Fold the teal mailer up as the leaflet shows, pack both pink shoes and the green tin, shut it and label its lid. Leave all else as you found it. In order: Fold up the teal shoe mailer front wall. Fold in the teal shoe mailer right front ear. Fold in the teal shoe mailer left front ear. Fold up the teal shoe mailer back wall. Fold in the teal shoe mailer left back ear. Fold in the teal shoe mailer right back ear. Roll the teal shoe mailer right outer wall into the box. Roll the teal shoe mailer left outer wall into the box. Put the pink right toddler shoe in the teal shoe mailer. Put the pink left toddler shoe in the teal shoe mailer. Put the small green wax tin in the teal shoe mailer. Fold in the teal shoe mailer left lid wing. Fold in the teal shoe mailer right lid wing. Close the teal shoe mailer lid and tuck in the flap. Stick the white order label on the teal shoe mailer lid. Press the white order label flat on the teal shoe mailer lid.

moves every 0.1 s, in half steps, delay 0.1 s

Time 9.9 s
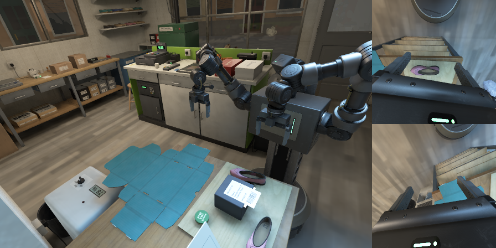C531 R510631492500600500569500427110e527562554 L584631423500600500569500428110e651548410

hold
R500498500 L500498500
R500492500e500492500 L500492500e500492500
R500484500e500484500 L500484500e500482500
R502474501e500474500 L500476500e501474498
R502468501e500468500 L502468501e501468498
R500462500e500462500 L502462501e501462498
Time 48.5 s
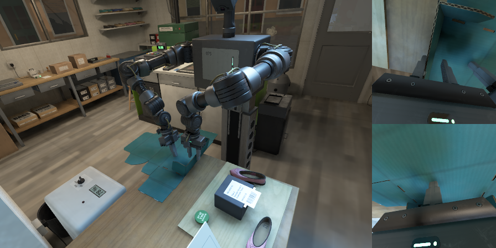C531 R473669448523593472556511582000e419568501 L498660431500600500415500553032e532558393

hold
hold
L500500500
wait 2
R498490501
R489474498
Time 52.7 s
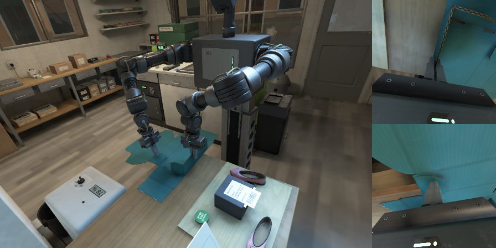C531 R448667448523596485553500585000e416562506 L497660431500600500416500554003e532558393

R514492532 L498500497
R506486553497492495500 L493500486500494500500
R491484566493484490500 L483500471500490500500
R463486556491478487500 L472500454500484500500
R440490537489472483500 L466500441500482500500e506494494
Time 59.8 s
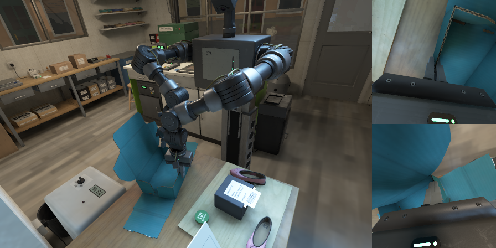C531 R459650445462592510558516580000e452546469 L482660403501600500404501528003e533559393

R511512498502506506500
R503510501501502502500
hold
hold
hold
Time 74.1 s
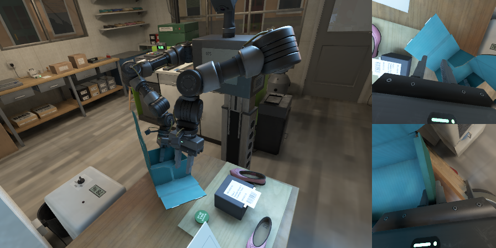C531 R452666435483587455458535584009e422566496 L492619369483598487420494559032e562530379

R474500472499464498500e470512546 L590520484519512504497
R476500470499464498500e480510535 L597528487519510504500
R479502471497468499500e489502519 L595534488518510505497
R483504475497474499500 L588536488515508505500
R489502483499480498500 L567530489511506502497
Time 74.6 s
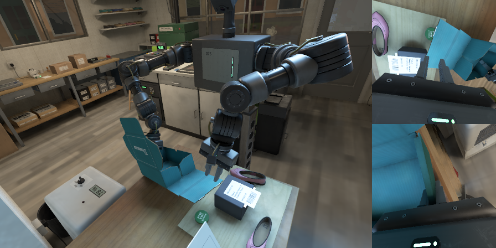C531 R446667428498587451435536567009e418567503 L517627365478597505426480565026e589536371

R493504490500488500500 L543520493507504503500
R495502496498494501500 L519508497503502501497
hold
L498500501500500500497
hold
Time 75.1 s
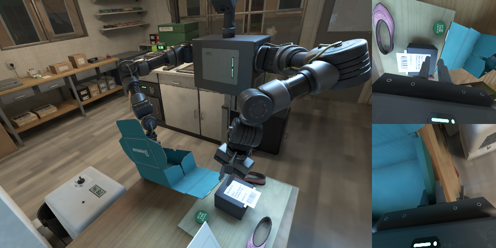C531 R445667427501587451431536562009e418567503 L523629364478597509428477565017e595538371

L500500500500500500497
hold
L500500500500500500497
hold
L500500500500500500497
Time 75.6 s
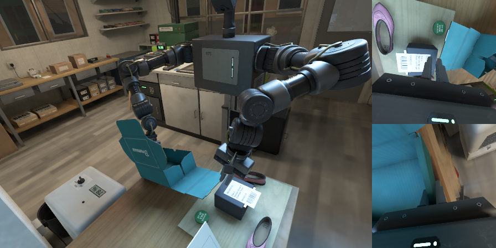C531 R445667427501587451431536563009e418567503 L523629364477597509428477565011e595538370

hold
L500500500500500500497
R500502500498500501490 L496506501500500500495
L489516502
L485528503
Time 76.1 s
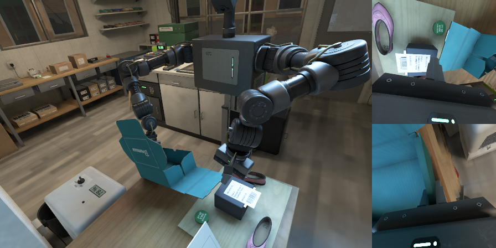C531 R445667427501587451431536562009e418567503 L522630364477597509428477565000e594539370

L482536502500502500500
L483538504
L488532503
R500502500501500502500 L490520507
R500504500504500507500 L489504509
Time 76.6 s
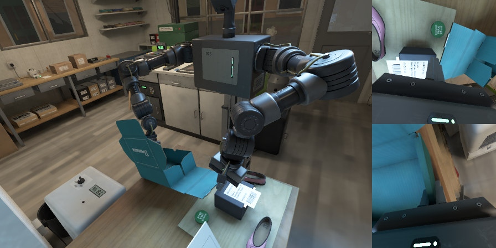C531 R445667427501588452431535563009e418567503 L518639365478597509428477566000e589544370

R502502499508500512500 L482490512498500501516
R505502497511500517500 L469484518494500499500
R506502494513500520500 L457496519494500499540
R506502494512498518500 L448518512496498505540e462510504
R506502494510496515500 L447538511495496515540e478526500
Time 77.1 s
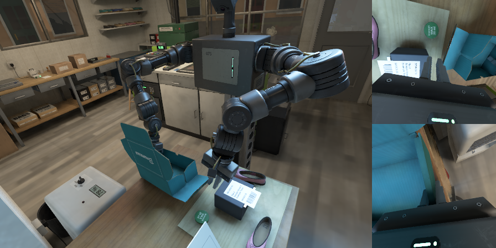C531 R445667427489592463428518567009e424564494 L512638368478597506428479566020e584543370

R506504494510496515500 L454544511492494524540e504538495
R506504494507496514500 L459536522489494527540e517544493
R507504496504496514500 L458524538489494524530e505538497
R505504497503496512500e518512483 L460518545495494518517
R503506498503498508500 L465512538499496513500
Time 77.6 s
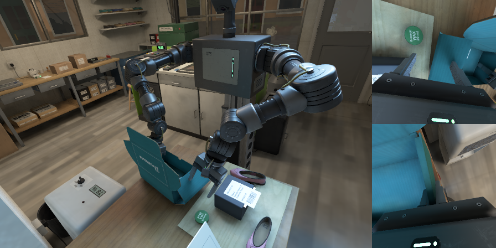C531 R445667426477594474426501568009e433563483 L499647376458591497430470565087e581553370

L478510524500498507500
hold
L499502503
hold
hold
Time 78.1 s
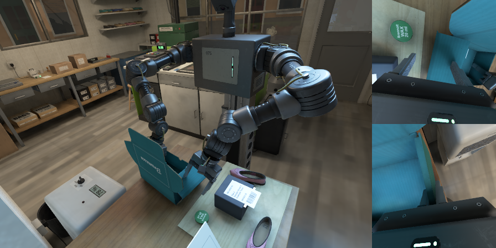C531 R445667426477594475426500567009e433563483 L496648379455589497430467564088e580556370

L493506504502500503500
L485512510506500508492
L479516516508500509500
L476516518507500507475
L474510519
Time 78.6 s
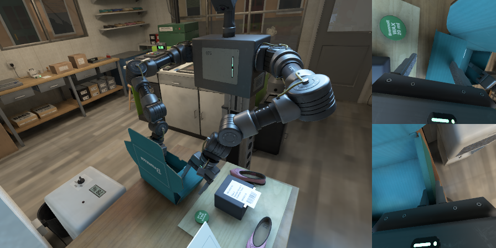C531 R445667426477594475426500567009e433563483 L492651382450587501433460562069e580560370

L475504521498498501482
L475500521496498498500
L477502520497500495492
L479500519497500495500
L483500514495500496500
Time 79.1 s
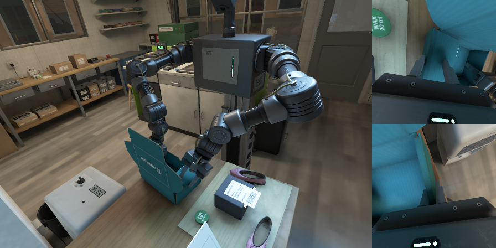C531 R445667426477594475426500568009e433563483 L487651387451587499432462562045e574560372

L489500509
hold
hold
L497504502496500498500
L496508501493500493500
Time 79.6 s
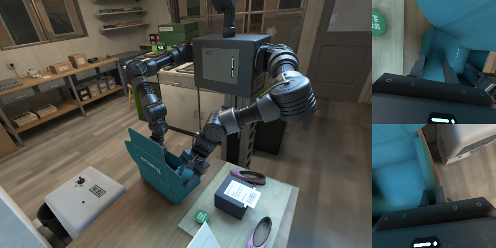C531 R445667426477594475426500568009e433563483 L485651388453588496431466563044e569560373

L496516501487500487500
L496524501482500483493e439490521
L500534500480502480500
L502538496480500480490
L502542499483500482500
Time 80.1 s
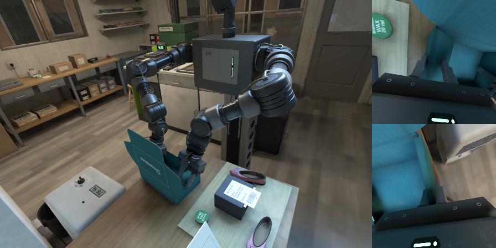C531 R445667427478595476427500568009e433563483 L485657388467593481427488567035e554558378

L502546499488500486497
L503546498491500489500
L502538499496500493500
R499500498500500500500 L499490498504500502500
hold
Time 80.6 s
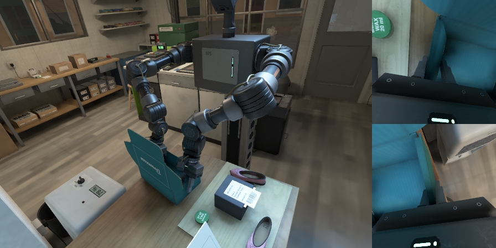C531 R445667426478594476426500567009e433563483 L486663388474593475427498568033e548561382

hold
hold
hold
L500506500497500499500
L500514500496500498500
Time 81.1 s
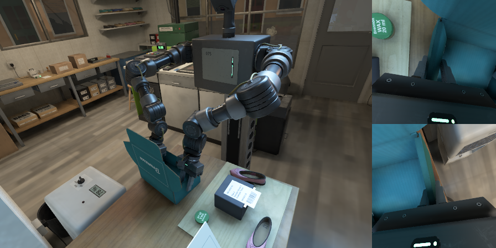C531 R445667426478594475426501568009e433563483 L485662387473593476427496568033e549560381

L503520501495500496500
L501518502
L503514501498500497500
R500500500 L503508498501500497490
L505504497500500500490
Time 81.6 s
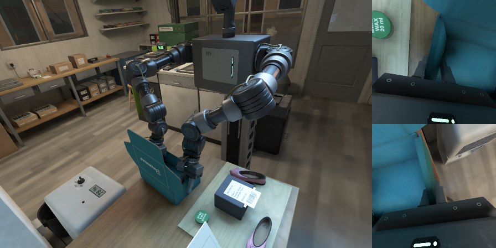C531 R446668426478594476427500568009e433563483 L486665387476593473427500568032e546563383

L506500494500500500468
L506498494
L507498496
L505498497
L503498498
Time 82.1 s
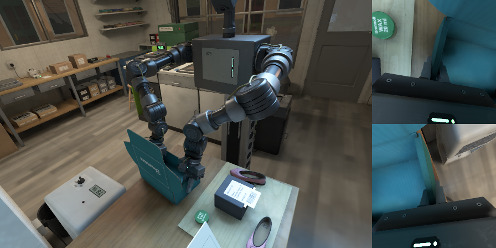C531 R445667427478595476426500568009e433563483 L488665386475593474426500568009e549562382

hold
hold
L498502501500500500497
L498508501
L499514503
L499518503
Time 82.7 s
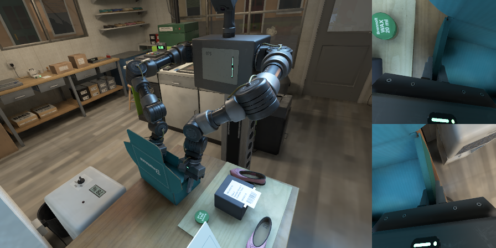C531 R445667427478595476427500568009e433563483 L488665386476593473427500568009e548562382

L499524503500500500508
L499530503
L500526500500498500508
L500522500
hold
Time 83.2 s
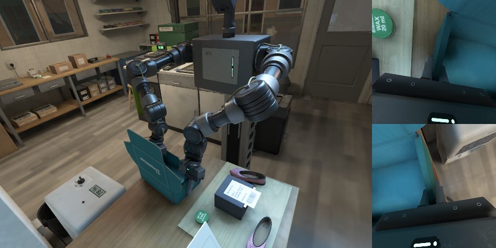C531 R445667427478595476427500568009e433563483 L488667386476594474427500568010e548565382

L499518498
hold
hold
L499502498500500500500
hold
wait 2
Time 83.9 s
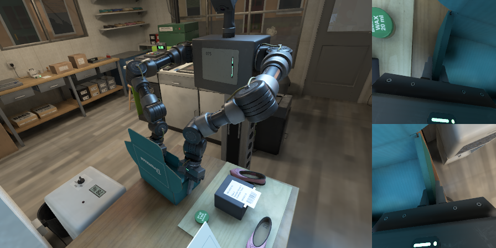C531 R445668427478595476427500568009e433563483 L488667386477594475427500568010e548564382

L500500500500500500500
hold
hold
hold
hold
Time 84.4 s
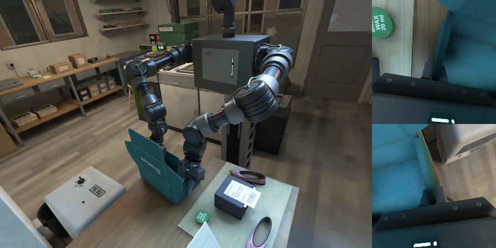C531 R445667426477594476427500568009e433563483 L488667386478594476427500568010e548564382

L500500500500500500500
hold
hold
hold
R500500500500500500517 L500500500500500500516
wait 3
R500502500
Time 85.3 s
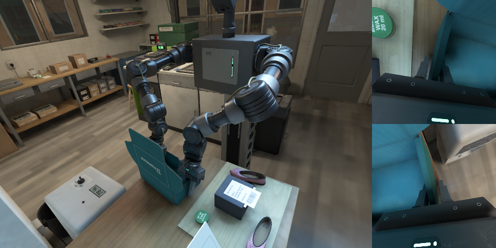C531 R446667426478595476427500568026e433563483 L488667386478594476427500568026e548564382

hold
R500496500 L500498500497500502500
R501480502 L498490501494500506500
R502458503 L499476503
R506434508 L506448508
R509422513499504498500 L513424513500498500500
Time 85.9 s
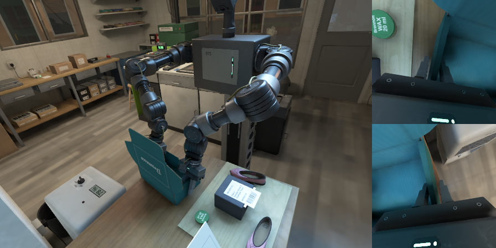C531 R446661427478595476427500568026e432557484 L488664386475593474427500568026e550561381

R509420518498512494500 L518408512500494500500
R507432517497520488474 L522416507503486501540
R502458513496526483500 L522448497507476500540e514456496
R497480509496530479500 L523476487509466499540
R494492506495530477500e475500531 L521492481509462499527
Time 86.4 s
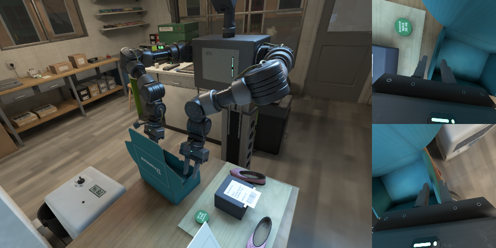C531 R448645431483596477439508579011e426549490 L493645388478594473418497558048e553548379

R494494506495532477500 L521496481508462502500
R496494508496532479500 L522498483508464502500
R497494507496532479500 L526498485510464501500
R496496505496530479500 L528498489510462501500
R496498505497532478500 L531498492508462502500
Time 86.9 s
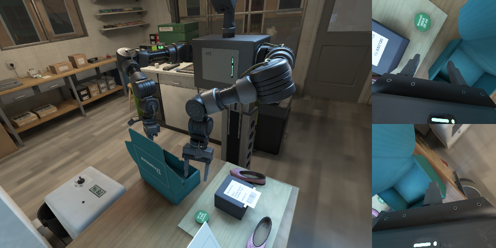C531 R446643433496597475468522592000e420551499 L500644383486596475404493525068e558548377

R496498505497532478500 L534498497507464500500
R498498504497532478500 L542498501507464500500
R499500503500532478500 L548500507508462502500
R500500500500532478500 L557500513510462501500
R501500497500532478500 L563500519510464501500e536496489
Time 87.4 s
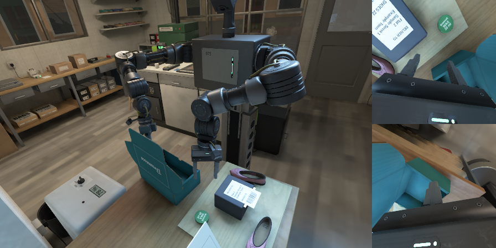C531 R445643434508596473502527596000e416555505 L510643383493598479401491490068e565549374

R502502499502532477500 L568500523508464502500e537480490
R502502499505530478500 L567500525508464502500e539476491
R502504499505530478500 L569500529510462501500
R502506496507530478500e499514506 L571500528510462501500
R503504493507530478500 L570500526510462501500
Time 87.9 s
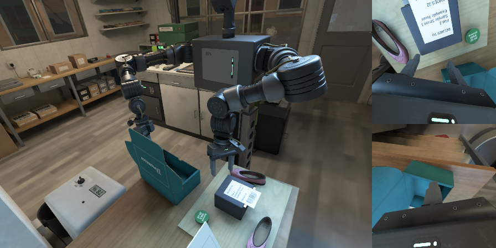C531 R446644433520594472535520591000e414560508 L529643390498599486411492456068e577546371

R503506493506532477500 L570502526510462501500
R502510496506532477500 L570502526510464501500
R502510496506530480500 L568500527509464499500
R502512496505526482500 L567502525509464499500
R502516496505520485500 L562504521510464501500
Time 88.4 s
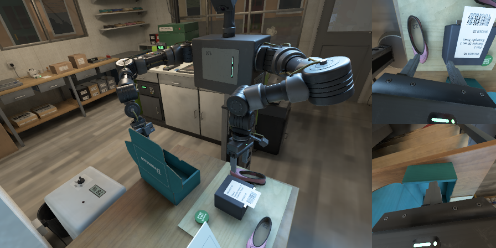C531 R446646431530591471562504578000e414566510 L547644397500600494431496427068e592548369

R502520496503514491500 L552506516508468502500
R503524498 L535506510506478501500
R500522500 L519506504503486501500
L508502502502494499500
hold
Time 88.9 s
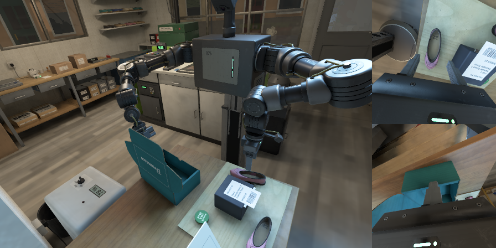C531 R447651431533589470569499573000e415570510 L558645400500600500449500414068e602550369

R500502500
hold
L500508500500498500500
L500526500500496500500e490510499
L501546502500494500500e487528499
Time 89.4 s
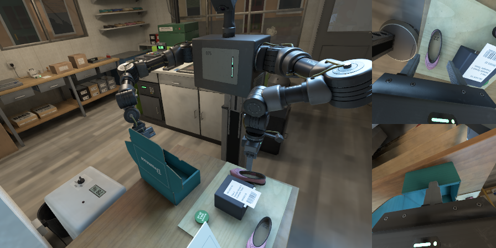C531 R447651431533589470569499573000e415570510 L558646400500600500450500413068e602551369

L499564503500492500500
L499568503500492500500
L500556500
L501542502
L501532502
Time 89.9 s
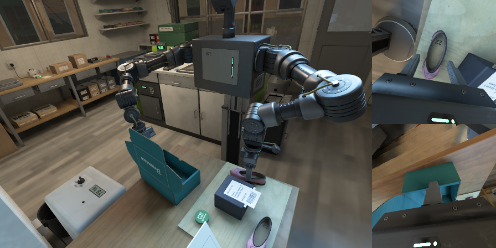C531 R447651431533589470569499573000e414571510 L558662400501600500455500411068e599563369

L500524500
L499512498
hold
hold
L500500500500500500495
L500500500
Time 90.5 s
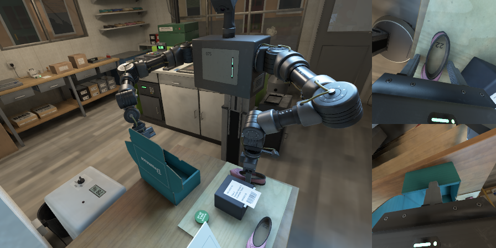C531 R447651431533589470569499573000e415571510 L558666400501600500455500411068e599565369

hold
L500500500500500500495
hold
L500500500500500500495
hold
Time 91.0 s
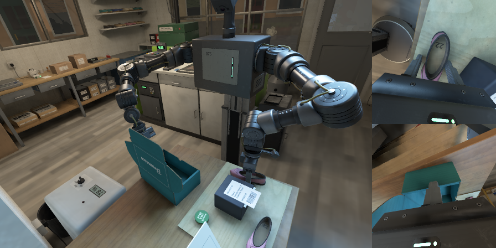C531 R447651431533589470569499573000e414571510 L558666400501600500455500411058e599565369

L500500500500500500495
hold
L500500500500500500495
hold
L498498501500500500495
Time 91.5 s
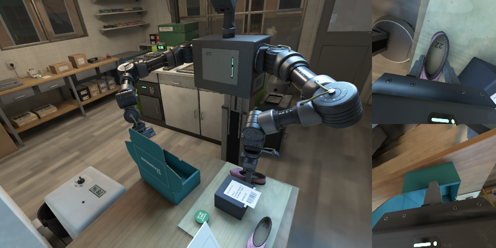C531 R447651431533589470569499573000e414571510 L558666400501600500455500411045e599565369

hold
L500500500500500500495
hold
L500500500500500500495
L500498500500500500504
hold
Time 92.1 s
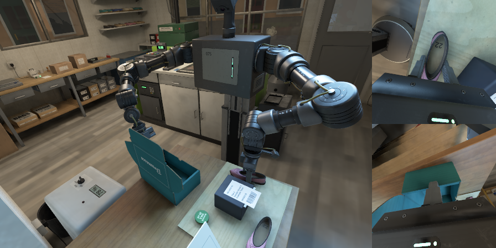C531 R447651431533589470569499573000e414571510 L558666400501600500455500411041e599565369

hold
L500480500500500500504
L500458500
L500438500e505452497
Re500494500 L497422499498502501500e505438497
L486410497497506502500e498432501
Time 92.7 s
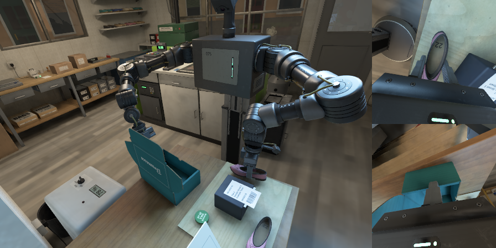C531 R447651431533589470569499573000e414570510 L558656400500600499454500411040e601556369

L470410491495508503500e488432503
L439438480493508504500e463452503
L412470472493508504500e437476503
L397492467493510504500e424488505
L393498465492510506500
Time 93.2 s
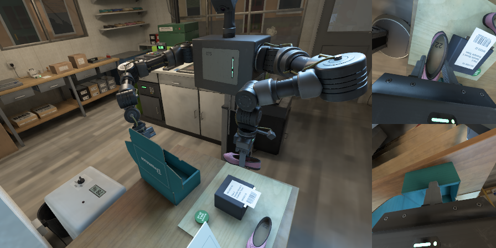C531 R447651431533589470569499573000e414570510 L543640396496600494448493415040e589545370

L391500466492508506500
L394500469493508507500
L392500471493510507500
L393502475492510506500e421500521
L392504489492508506500
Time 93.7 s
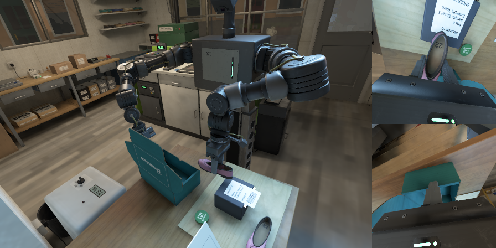C531 R447651431533589470569499573000e414570510 L517640388492599489442486420040e572546372

L391508505494508506500
L396510523494508506500
L400512537493506504500
L404514551493506504500e410512552
L406516557495506503500e411514558
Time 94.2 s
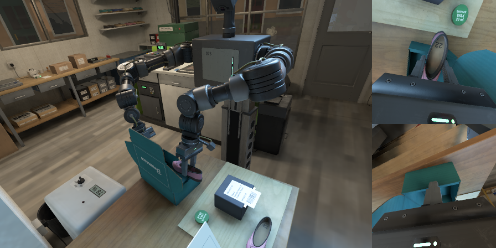C531 R447651431533589470569499573000e415570510 L486642392487598484437479425040e544549385

L412514556495506503500e420516560
L418514554496506505500e430518558
L438510541
L459506525497502502500
L480504513
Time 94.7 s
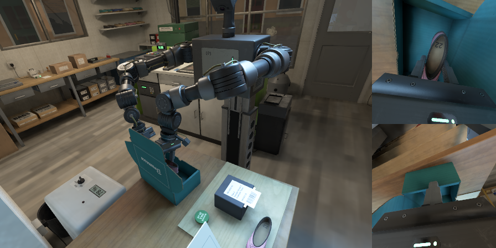C531 R446651431533589470569499573000e415570510 L465646405483597481434475429040e527553399

hold
hold
hold
hold
L497518495
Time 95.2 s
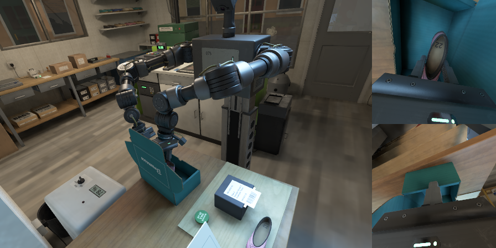C531 R447651431533589470569499573000e415570510 L464646406483597480434474430040e526553399

L493540490
L491560487
R500500500 L490566488
L491556489
L493540490
